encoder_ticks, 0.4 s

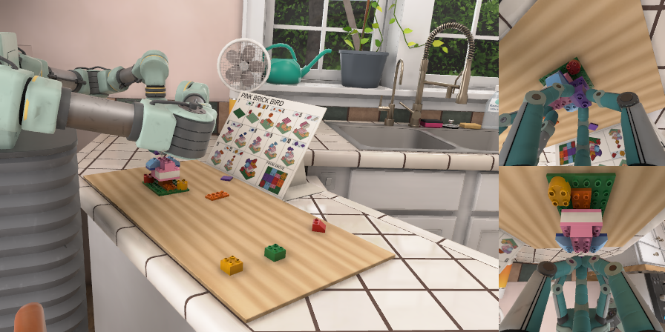R joints 77 7 -81 87 -103 66 74, 455 198 129, -14 68 -72, -92 18 35, 0, tips 0 -8 147, 6 3 147, -7 3 147. L joints 69 52 -60 116 -143 131 114, 443 261 121, 1 -6 -100, -20 98 -6, 24, tips 0 15 143, 21 -9 145, -21 -9 145. Torso joints 351. Base. Camera 204 -989 442, 38 88 -28, 92 -39 5
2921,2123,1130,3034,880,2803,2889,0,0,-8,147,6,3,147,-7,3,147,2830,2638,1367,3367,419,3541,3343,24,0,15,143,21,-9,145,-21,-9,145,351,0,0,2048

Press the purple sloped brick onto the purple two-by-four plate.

2922,2123,1130,3034,880,2803,2889,0,0,-5,145,2,1,144,-2,0,144,2797,2639,1376,3368,413,3515,3356,10,0,11,141,-2,-5,134,2,-5,134,351,0,0,2048
